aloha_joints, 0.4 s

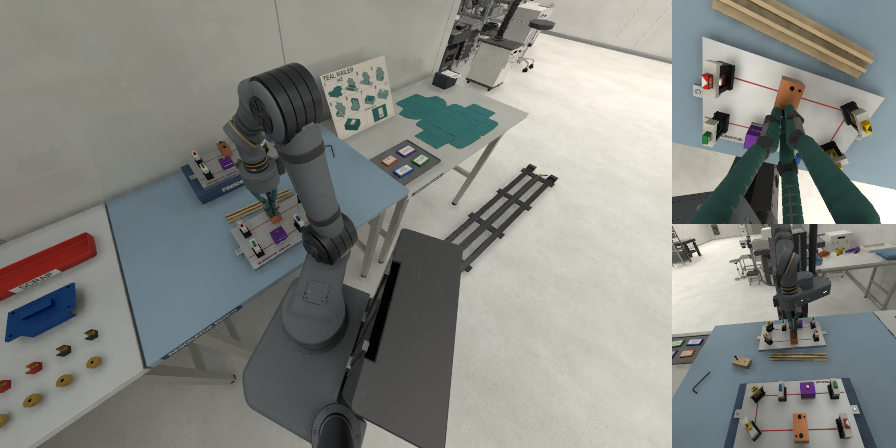R joints 79 -57 10 123 -15 55 112, 349 -263 70, 1 0 -100, 50 -86 1, 8. Torso joints 703. Base. Camera -32 101 667, 22 -54 -81, -92 -38 0
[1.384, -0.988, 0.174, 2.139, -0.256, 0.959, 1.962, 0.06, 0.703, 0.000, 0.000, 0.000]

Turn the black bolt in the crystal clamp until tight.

[1.389, -0.994, 0.177, 2.136, -0.255, 0.960, 1.859, 0.14, 0.703, 0.000, 0.000, 0.000]
